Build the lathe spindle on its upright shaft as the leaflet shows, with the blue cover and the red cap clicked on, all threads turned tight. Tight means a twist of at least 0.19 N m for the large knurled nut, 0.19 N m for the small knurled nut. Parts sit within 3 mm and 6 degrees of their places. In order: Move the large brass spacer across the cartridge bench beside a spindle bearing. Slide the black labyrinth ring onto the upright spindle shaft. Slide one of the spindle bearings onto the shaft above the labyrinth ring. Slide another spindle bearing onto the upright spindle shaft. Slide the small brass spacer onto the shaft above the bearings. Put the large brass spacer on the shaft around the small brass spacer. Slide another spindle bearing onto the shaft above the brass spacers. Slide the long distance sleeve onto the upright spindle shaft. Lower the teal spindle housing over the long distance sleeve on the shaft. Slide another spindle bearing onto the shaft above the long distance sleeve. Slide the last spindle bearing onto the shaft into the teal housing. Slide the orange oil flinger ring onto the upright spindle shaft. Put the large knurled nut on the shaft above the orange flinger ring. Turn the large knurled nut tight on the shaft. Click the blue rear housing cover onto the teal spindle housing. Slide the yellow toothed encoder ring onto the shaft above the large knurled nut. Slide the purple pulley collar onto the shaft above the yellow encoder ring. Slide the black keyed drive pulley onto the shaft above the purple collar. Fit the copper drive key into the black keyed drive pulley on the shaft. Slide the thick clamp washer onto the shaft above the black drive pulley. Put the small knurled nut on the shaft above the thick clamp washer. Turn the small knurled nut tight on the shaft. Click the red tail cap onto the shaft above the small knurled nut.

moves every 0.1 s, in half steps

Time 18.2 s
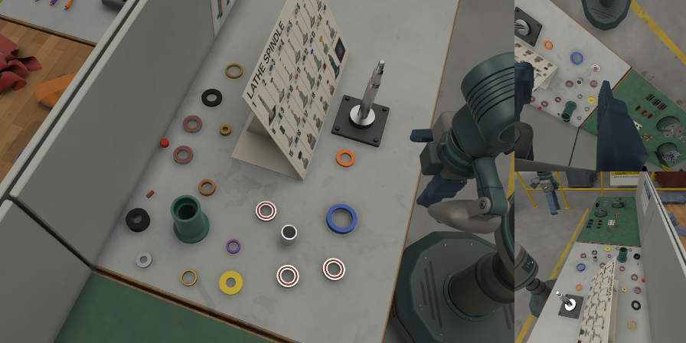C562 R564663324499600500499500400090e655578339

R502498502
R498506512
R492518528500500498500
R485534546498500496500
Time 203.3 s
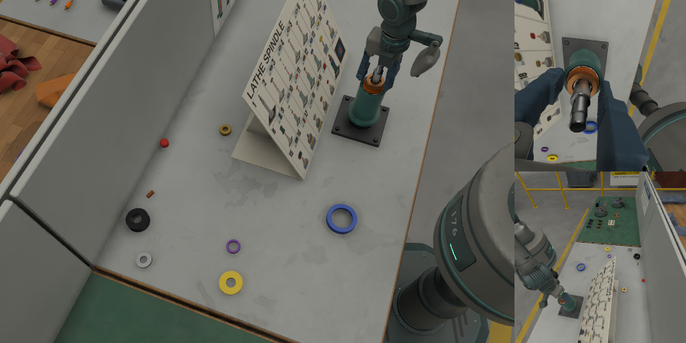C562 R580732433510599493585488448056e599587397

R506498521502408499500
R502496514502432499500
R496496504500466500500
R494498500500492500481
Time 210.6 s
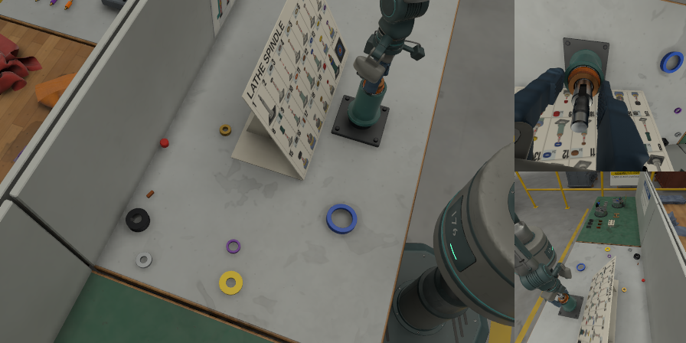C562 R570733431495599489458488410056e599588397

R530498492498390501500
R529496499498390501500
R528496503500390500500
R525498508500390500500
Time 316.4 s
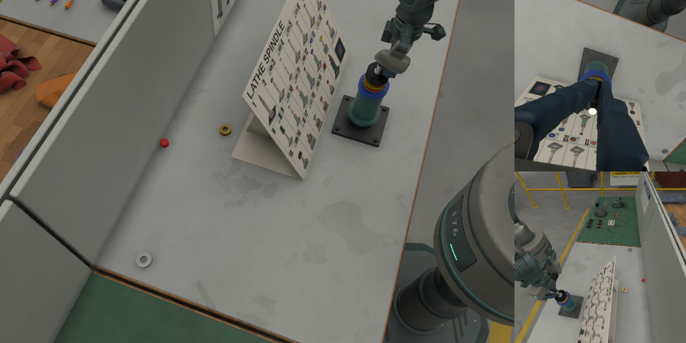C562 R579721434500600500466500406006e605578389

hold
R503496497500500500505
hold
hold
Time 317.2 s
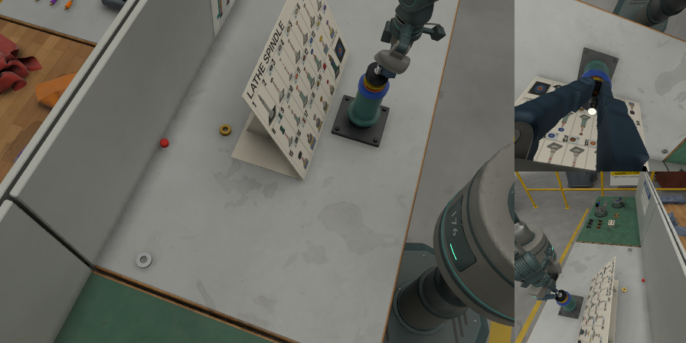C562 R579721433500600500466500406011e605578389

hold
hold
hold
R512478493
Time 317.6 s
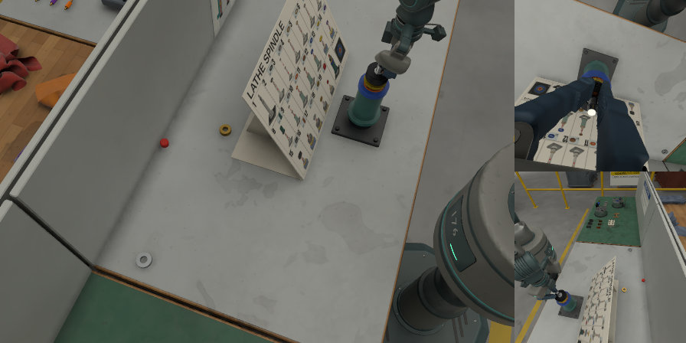C562 R579720433500600500466500406011e606578389

R521458488
R509442473503500503500
R484438457504500505500
R446450441504498505500
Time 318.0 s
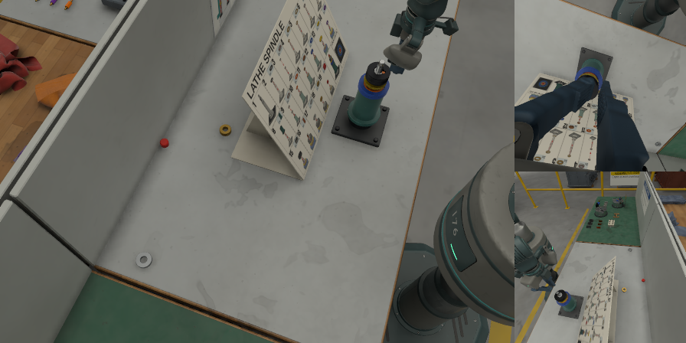C562 R578709426498600502466501406011e610570379

R416468435504496505500
R404486433505496507500
R402498430503496508500
R404508427503498508500
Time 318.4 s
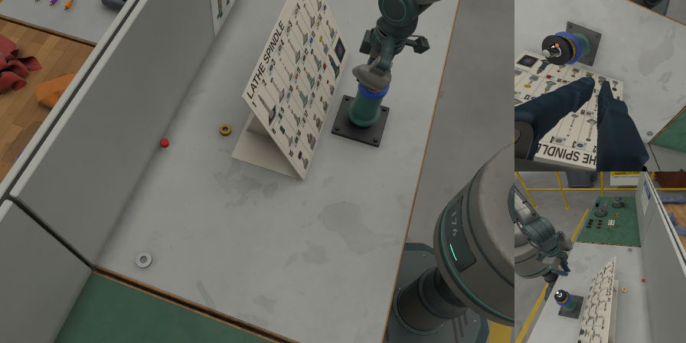C562 R560706414494600505468503405011e604567369

R403516429501498508500
R403524429500496506500
R402528431500496506500
R403530430500496508500
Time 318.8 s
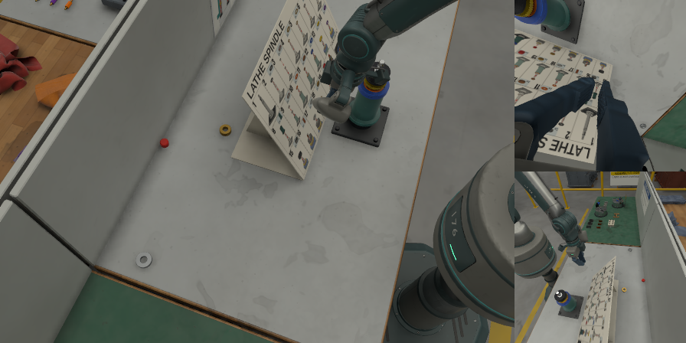C562 R538711399490599506470503405011e592571364

R404530431500498508500
R407530432500498508500
R405532432500496508538
R404534434500496508500
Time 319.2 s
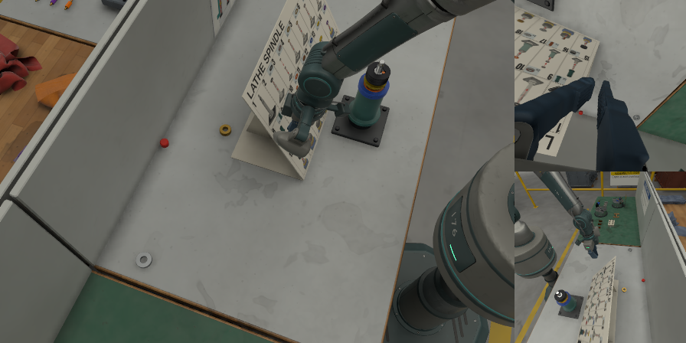C562 R517718384485599507472502404011e578578358

R402536434498498509500
R401538436499498511500
R402540438499496511500
R402542440499496511500
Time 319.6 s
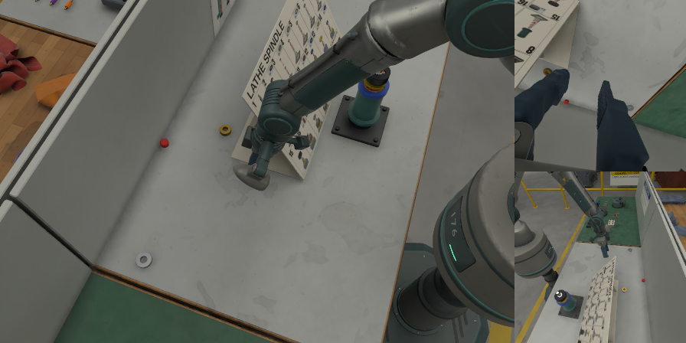C562 R496726371480598506474500403049e565589352

R403544441499498511500
R404546443499498511500
R404546443499498511500
R404548443499498511500
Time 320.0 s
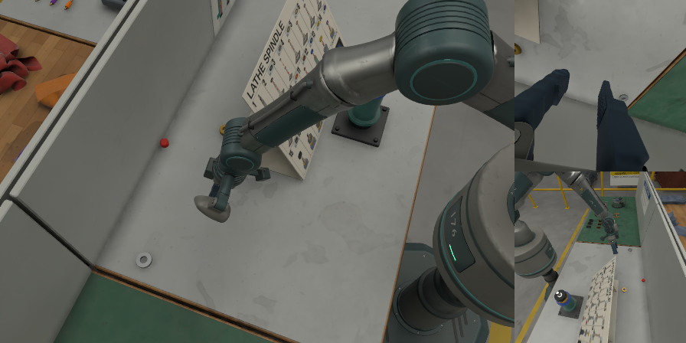C562 R474736358474596505475498403049e553603346

R405550444499498513500
R405552446499498513500
R405554446498496515500
R405554446498496517500
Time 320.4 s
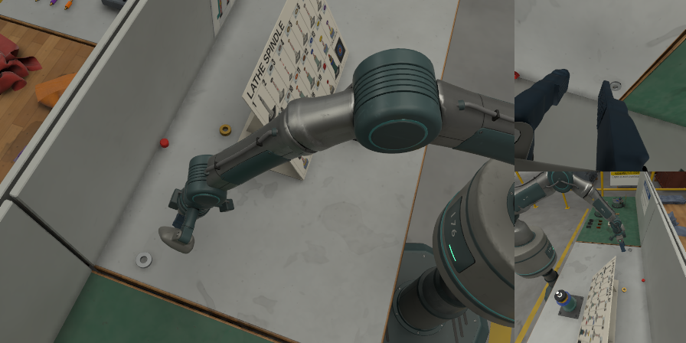C562 R453747346466594503478496403049e543621339

R408556447498498517500
R407556445497498519500
R412558447497498521500
R425558452497498519500
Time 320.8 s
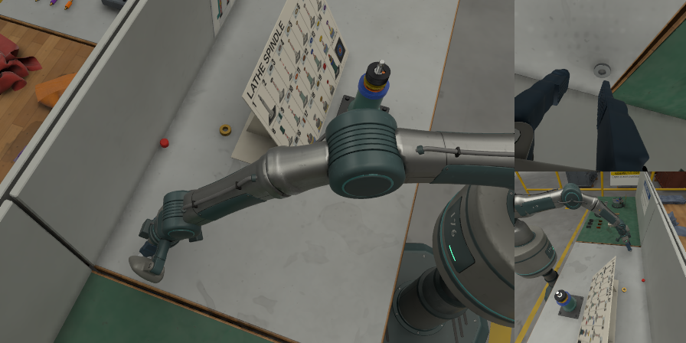C562 R430761333453588501480491402049e538644333

R441558460498498517500
R464552475498498515500
R484544488
R495524497500500506500
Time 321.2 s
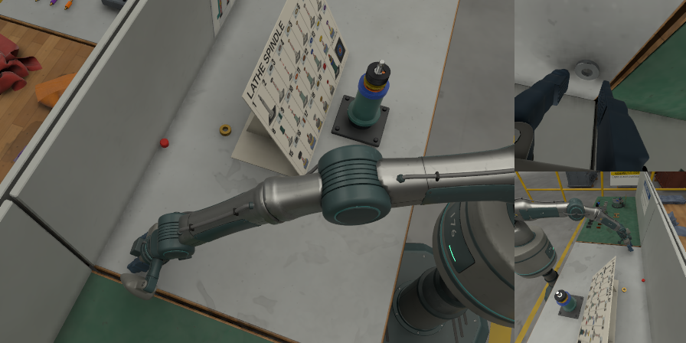C562 R423771328447585500482488402049e537664330

hold
hold
hold
hold
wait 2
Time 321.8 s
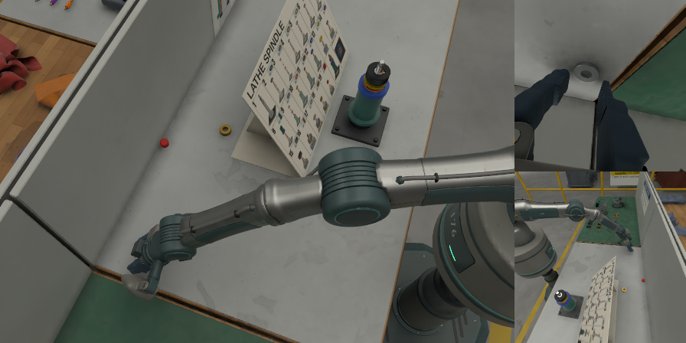C562 R423772328446584500482488402049e537665330

R505496503
hold
hold
hold
R504504505
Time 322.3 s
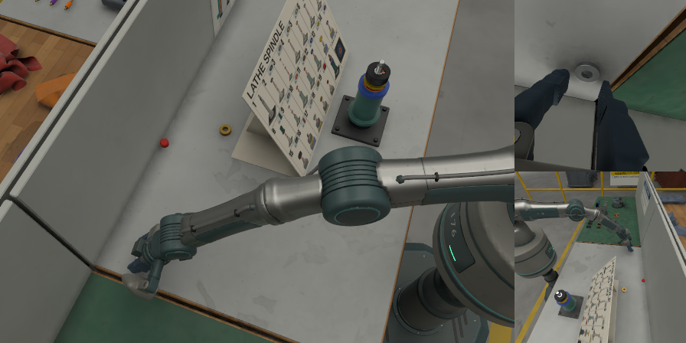C562 R423772328446584500482488402049e537665330

R504510507
R504512507
R503510503
R504508501
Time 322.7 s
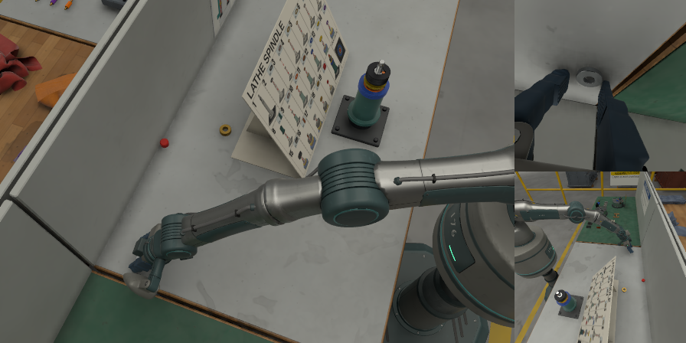C562 R423775329446584500482488402049e538668331

R504506499500500500482
hold
R504506499
hold
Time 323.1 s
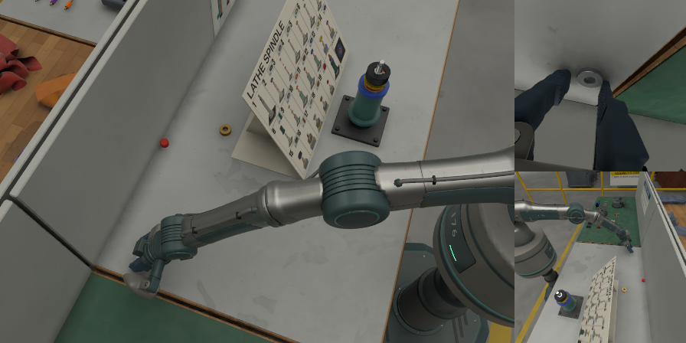C562 R423775330446584501482490402038e538669331

hold
hold
R506482498496500501492
R509458504496502499500
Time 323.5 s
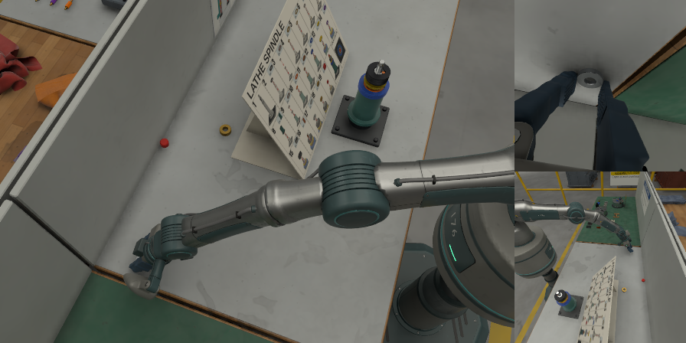C562 R423774329446584500482489402038e537668331

R526436524496512495500
R550430541498520488500
R570432556497528484500
R583438564495532483500
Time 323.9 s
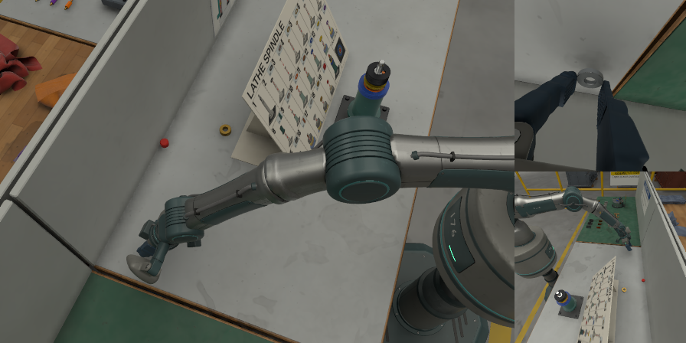C562 R430763335450587504471488405038e537645333

R590442567496534482500
R593442568499534485500
R594442567499534487500
R596444565498534489500
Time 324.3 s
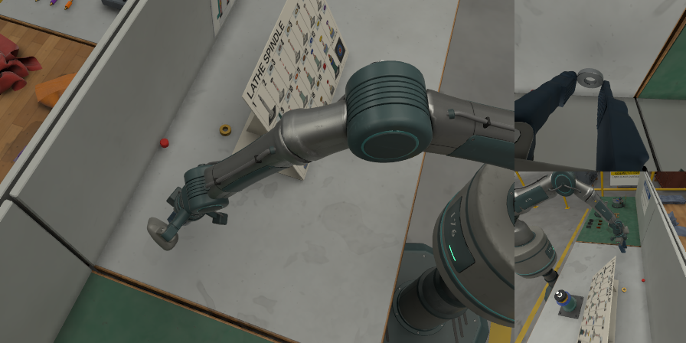C562 R449751349462592512448489416038e543623339

R596446562498532491500
R598448563499532490500
R597448562500534492500
R597448563501534493500
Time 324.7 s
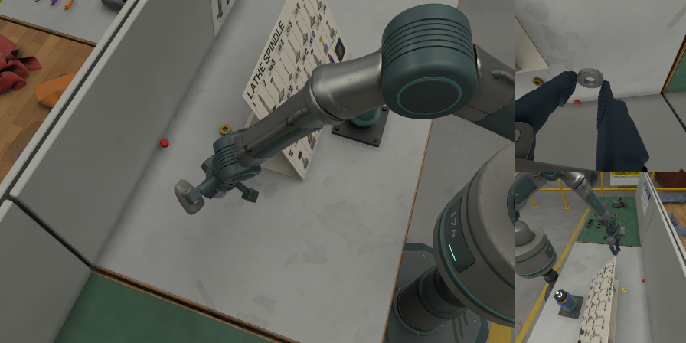C562 R472738365472594519426491433038e551605345

R598450564503534493500
R598452566503534492500
R598452565503534495500
R598454567505534496500
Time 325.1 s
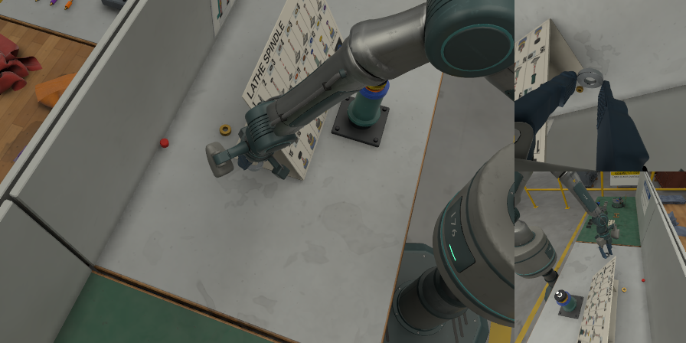C562 R493728379481595525412494454038e561592350

R597454570506536496500
R595456572508536497500
R595458573508536496500
R596460574509536498500
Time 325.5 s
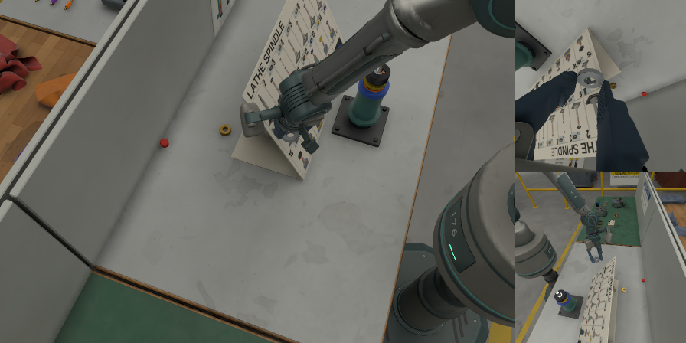C562 R514720394490594533403497478038e572582355

R594460577510536500500
R594462578510536499500
R594464579510536499500
R593468579512536500500
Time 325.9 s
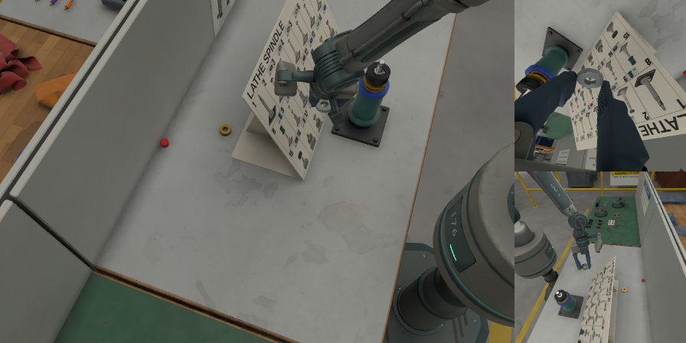C562 R534712410499592540400497504038e583576361

R593468581512536501500
R593470581512536502500
R594470581515536503500
R593472580515536502500
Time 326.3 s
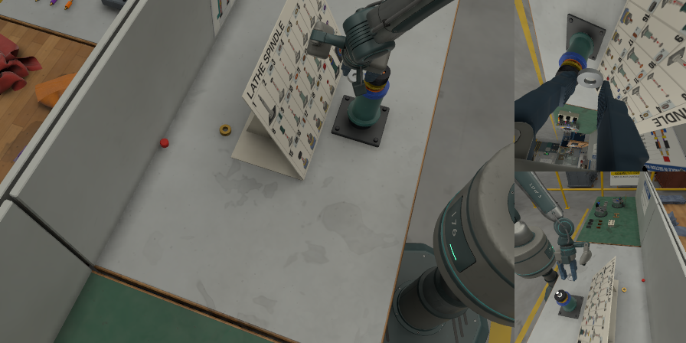C562 R551707426507589545404494527038e592572367

R585480573513534501500
R573492563512530501500
R554510544510520501500
R532520525507512500500
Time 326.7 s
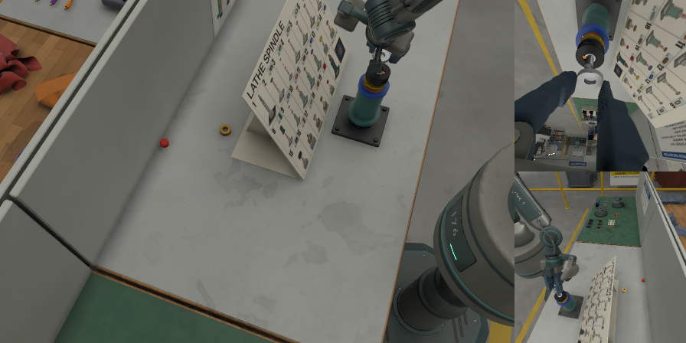C562 R569706441517585549413489548038e596572373

R514514510
hold
hold
hold
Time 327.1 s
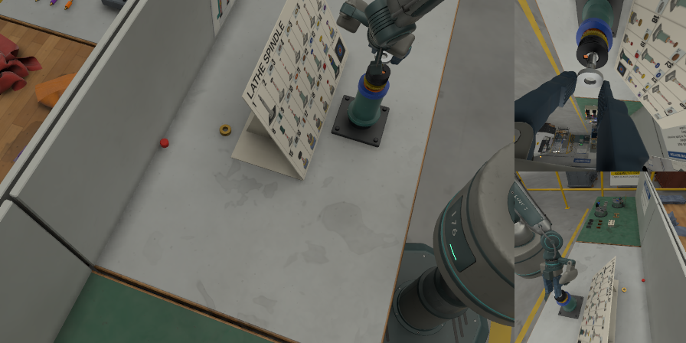C562 R571708442518584550414489550038e595574375

hold
R502498499
R502498496
hold
hold
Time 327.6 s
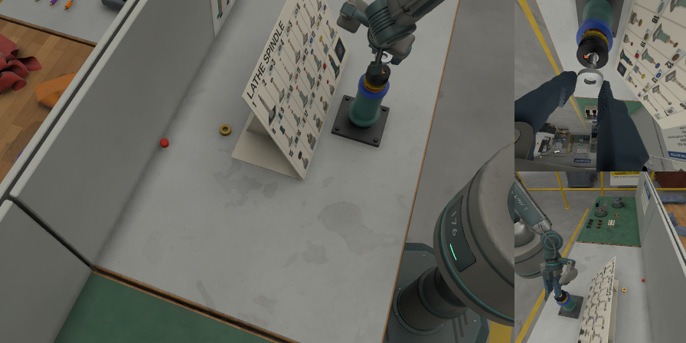C562 R571708442518584550414488550038e595574375

hold
R503504498
R504512495
R502518496
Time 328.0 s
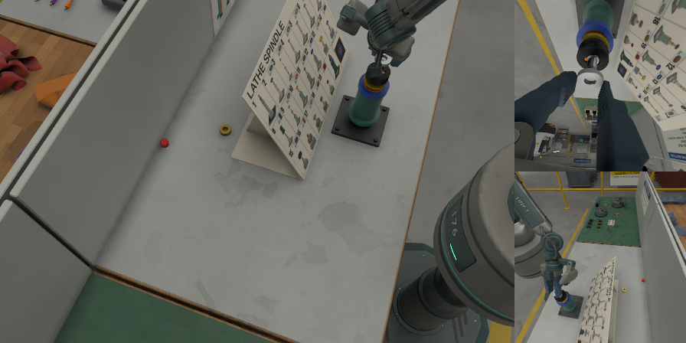C562 R571710442518584550414488550038e595575375

R502520496
R503520498
R503518498
R503518498
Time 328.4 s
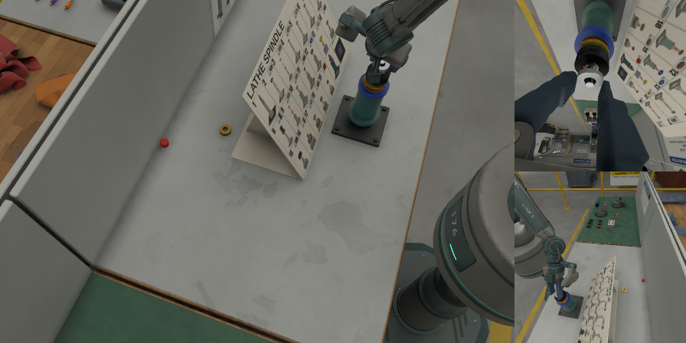C562 R571715442518584550414489550038e592577378

R502518496
R500514497
R502510499500500500511
R503504498
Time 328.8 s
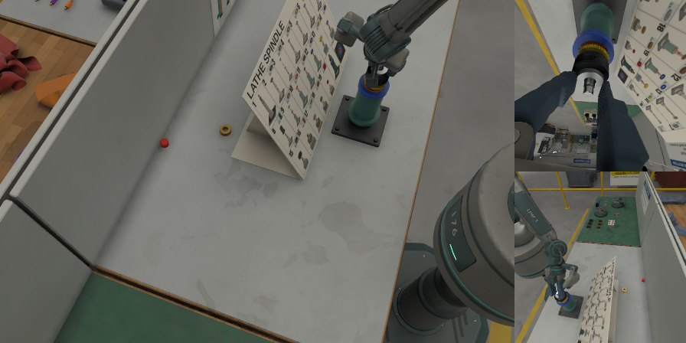C562 R571719442518584550414489550038e590580380

hold
hold
hold
R500498500
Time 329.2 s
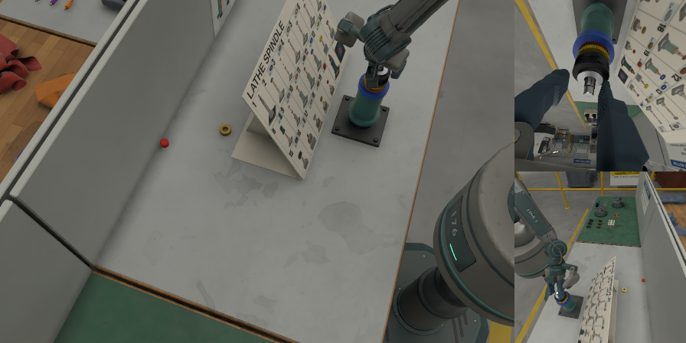C562 R571719442518584550414489550049e590580380

R497498500
R497498500
hold
hold
R503496498
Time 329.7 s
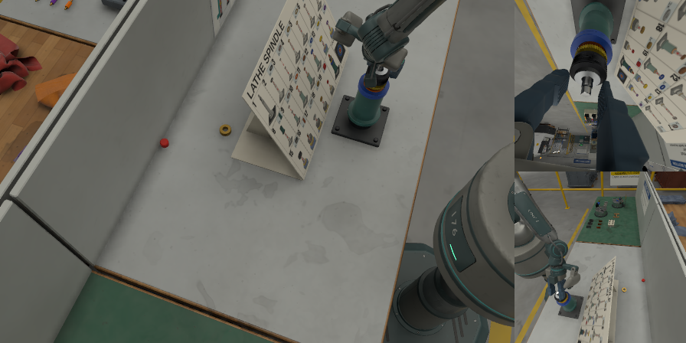C562 R570719442518584550414489550049e589580380

R502494496
R499478488
R493458480
R480440475503498500500
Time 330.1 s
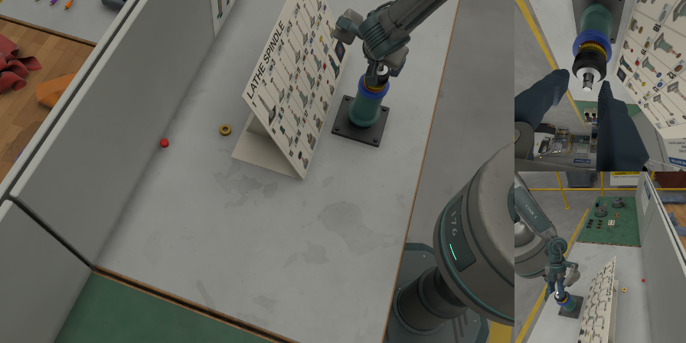C562 R570716441518584550414489550049e591577377

R458434476504496499500
R429440487505492496500
R403452498506488495500
R391464504508486497500
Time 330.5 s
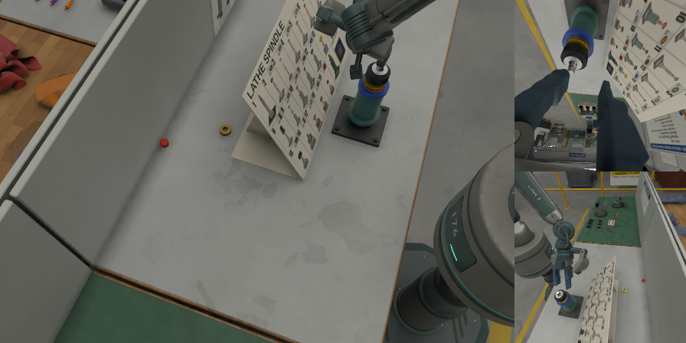C562 R558703438517582554412488546049e590574369

R390468507508486497500
R391468506508486498500
R390470506508484498500
R389472506508484498500
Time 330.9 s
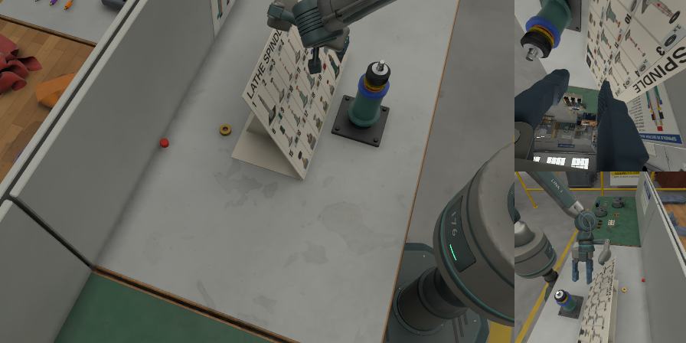C562 R530696440513579561407489534049e580579366

R389474507508484498500
R388476507508484498500
R387478506508484499494
R386488505510482498500
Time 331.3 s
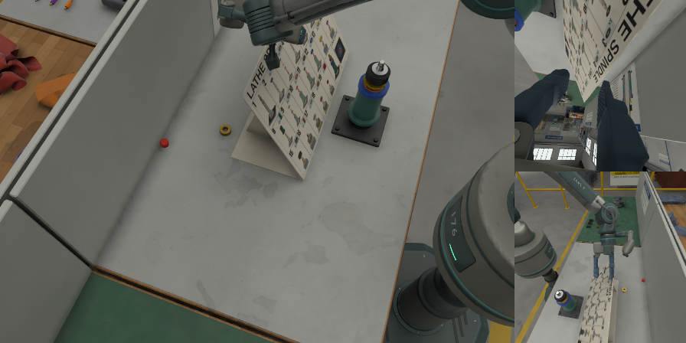C562 R505691441508575566403490523049e570588365

R388500503510482498500
R394522497508482499500
R403544495506484500500
R417570490504484501500
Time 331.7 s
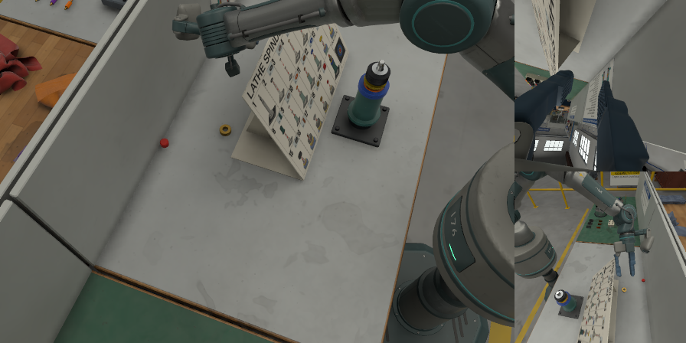C562 R481696442501571570401491510043e557604365

R433586487504486501500
R449598482504486501500
R462604478502488502500
R474608476500488502500
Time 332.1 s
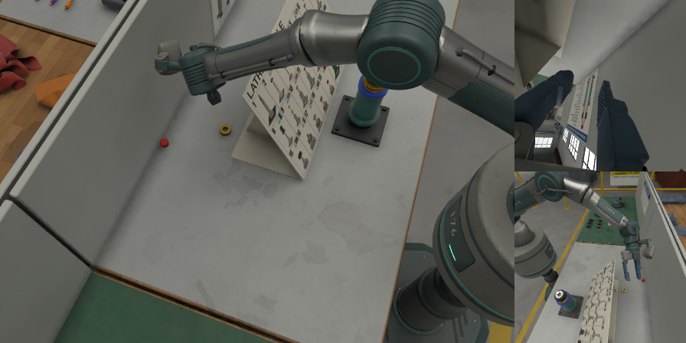C562 R469714439495570571400492502043e548622365

R484610472500488500500
R495610472500488500500
R504612476498488502500
R511612481494488502500
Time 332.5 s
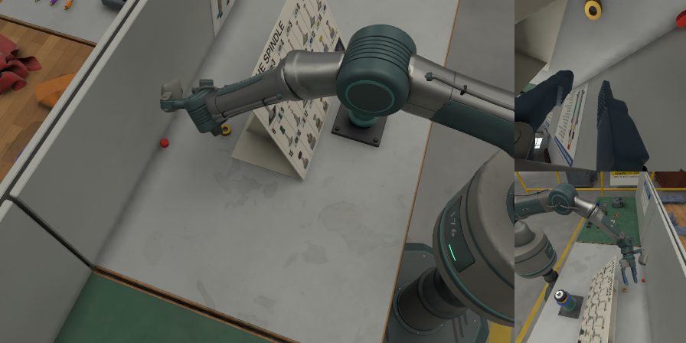C562 R465738434490570571401492494043e544637364

R517610483492486502500
R520600487492488502500
R522586488492490502500
R516564492494494502500
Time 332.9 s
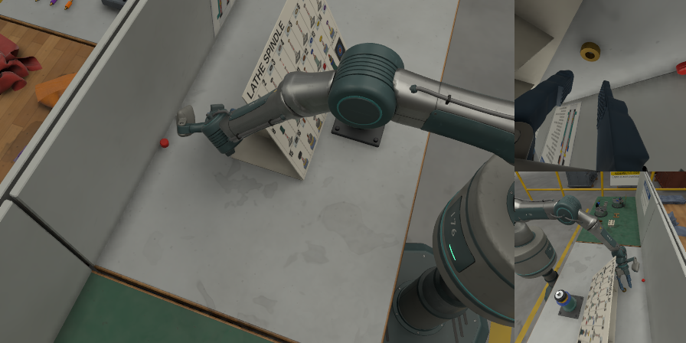C562 R468761431483573566402490486043e543648366

R510546494496496502500
R504522496
hold
hold
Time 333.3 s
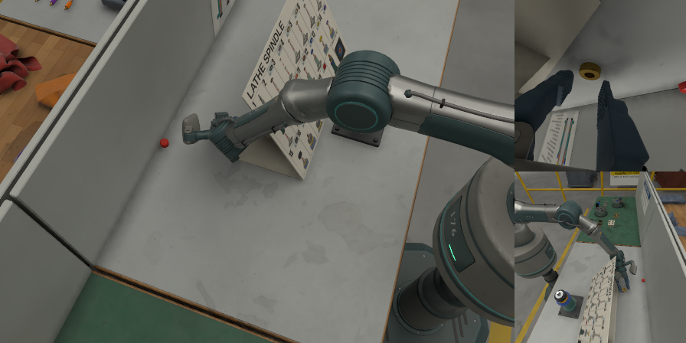C562 R469770430481575563402489483043e543653367

R504496498
R504498498
R506506500
R506514504
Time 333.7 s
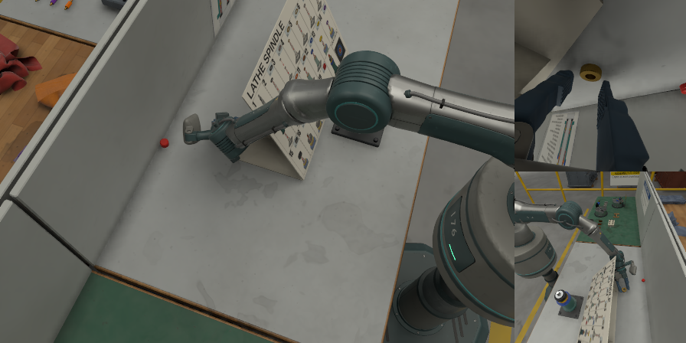C562 R470772431481575563402489483043e543653367

R506518502
R504516500
R502510498
R502504498
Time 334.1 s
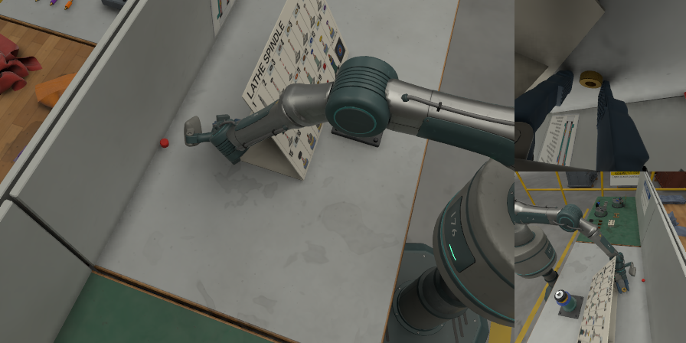C562 R470774431481575564402490483043e543657368

hold
hold
R502504498500500502493
hold
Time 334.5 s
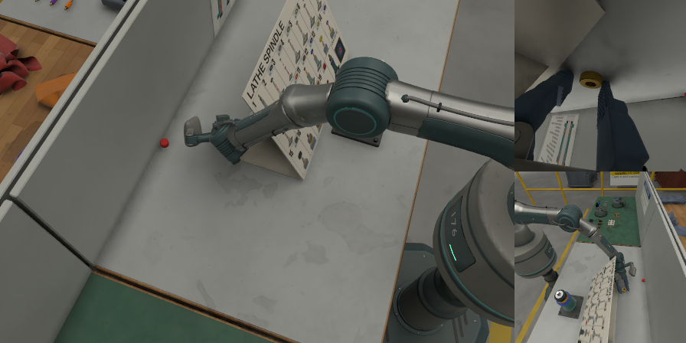C562 R470774431482575564402490483043e543657368

hold
hold
R498504498
hold
R498504498500500504490
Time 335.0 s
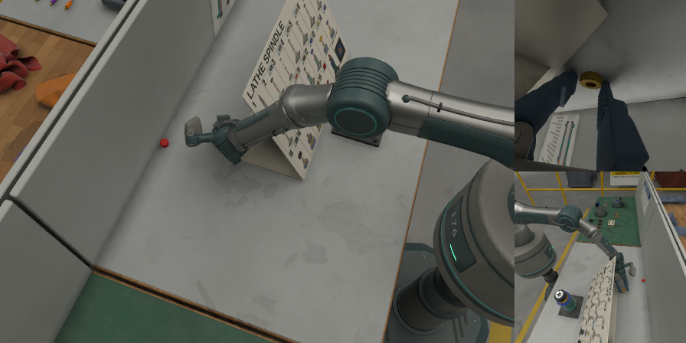C562 R471775431482575564402490483037e543657368

R498504498500500504490
hold
hold
R500504498498500502491
